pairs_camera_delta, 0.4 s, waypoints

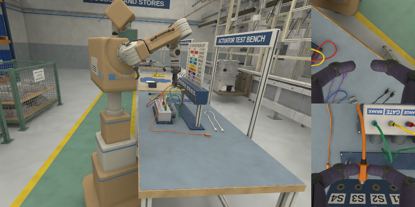R 137 -122 1223, 3 94 33, -8 -33 94, 9, tips 0 -13 129, 0 12 130. L -201 -229 1630, -5 95 32, -72 -25 64, 22, tips 0 19 130, 0 -19 131. Base. Camera 550, 5 -95 -32

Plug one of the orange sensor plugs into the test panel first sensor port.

R: position x=-1 y=-3 z=+11 rotation rx=-0.6 ry=-0.3 rz=-0.2 grip=-9 thumb thumb_x=+0 thumb_y=+13 thumb_z=-8 index index_x=+0 index_y=-22 index_z=-15 | L: position x=-1 y=+1 z=+12 rotation rx=-0.4 ry=+0.0 rz=+0.0 thumb thumb_x=+0 thumb_y=+0 thumb_z=+0 index index_x=+0 index_y=-1 index_z=+0 | base forward=+33 left=+67 turn_left=+0.4
